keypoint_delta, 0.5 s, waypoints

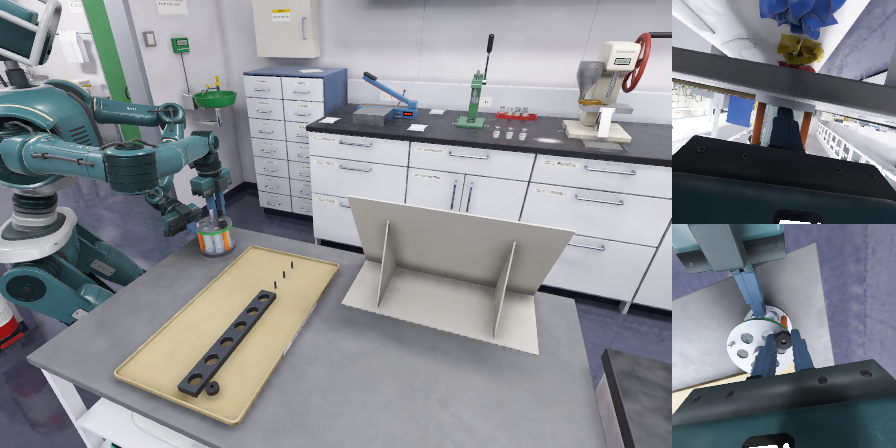R -355 494 961, 1 100 0, 46 0 89, 20. L -402 568 944, 78 39 -50, 54 -1 84, 0. Base. Camera 592, -1 49 87, 100 2 0

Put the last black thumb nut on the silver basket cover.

R502499500492500492502500511 L500508501499507504494507497 B500500500
